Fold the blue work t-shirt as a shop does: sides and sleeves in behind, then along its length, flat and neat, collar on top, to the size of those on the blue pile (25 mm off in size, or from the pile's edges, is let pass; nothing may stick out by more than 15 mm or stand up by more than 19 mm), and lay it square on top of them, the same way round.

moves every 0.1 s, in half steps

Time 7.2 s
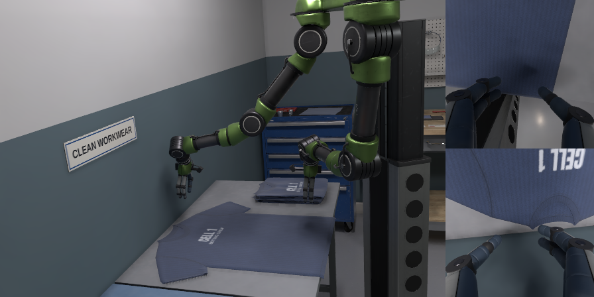C515 R442672718492600499470497405059t500461646i512538647m488538647e523592682 L574672676491600498528504596059t500539646i512462647m488462647e596611577

R518494526506492494500 L582492501504496482500
R516494524506492494500 L574492499504496484500
R512496516 L552494499
R508496508
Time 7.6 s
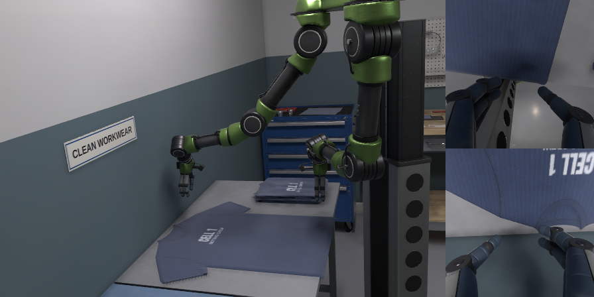C515 R445671722495600501474500403059t500461646i512538647m488538647e524592683 L585671676499600500526500597059t500539646i512462647m488462647e598611575

L512498498
hold
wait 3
R504496498
R506494496 L504498498
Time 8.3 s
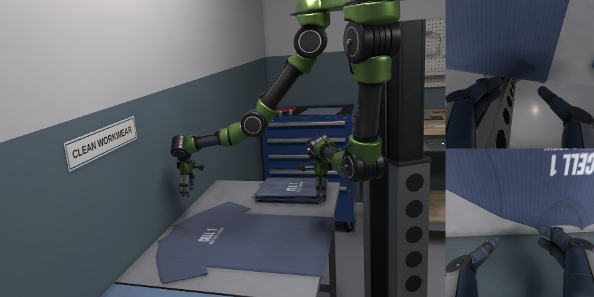C515 R445671722495600502474500403059t500461646i512538647m488538647e524593683 L586671676500600500526500597059t500539646i512462647m488462647e598611574

hold
hold
hold
hold
R502502498 L502502498
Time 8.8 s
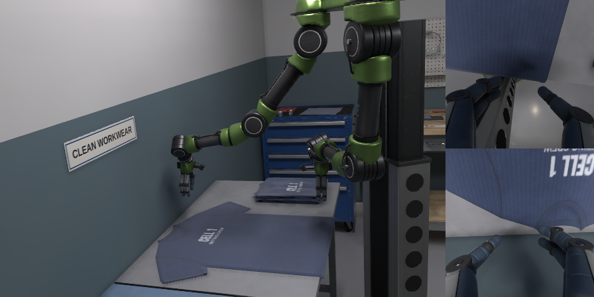C515 R445671722495600502474500403059t500461646i512538647m488538647e525593682 L586671676500600500526500597059t500539646i512462647m488462647e598611574

R502512500e494510502 L502514498e500514500
R502528500e496528502 L502530498e500532500
R502548498e496544502 L502550498e500548500
R502562498e492550502 L502564498e500554502
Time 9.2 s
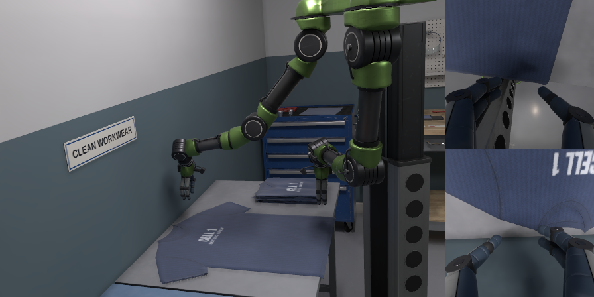C515 R445676722495600502474500403059t500461646i512538647m488538647e524596682 L586677676500600500526500597059t500539646i512462647m488462647e598615574

R502562498e494550502 L502564498e500556502
R502558498e494550502 L502560498e500554502
R504552498e498552502 L502554498e500554502
R504550498e498552502 L502552498e500554502
